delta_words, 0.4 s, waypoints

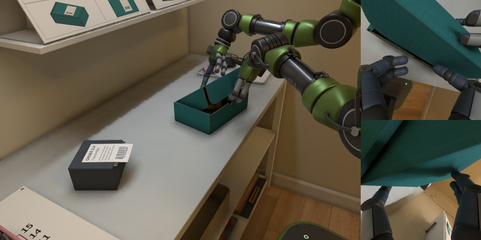R 94 395 944, -30 52 -80, 39 -70 -60, 122, tips 0 -71 145, 12 68 147, -12 69 147. L 158 405 840, -35 89 30, 27 -22 94, 45, tips 0 31 129, 12 -31 131, -12 -31 131. Base. Camera 1289, -2 51 86, 100 4 0

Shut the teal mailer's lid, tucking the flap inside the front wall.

R right 1 down 1 near 1 tipaway 0 close 1t500501500i500500499m500500500 L left 6 down 1 away 5 tipaway 0 open 3t500503501i500500500m500500500 B500500500
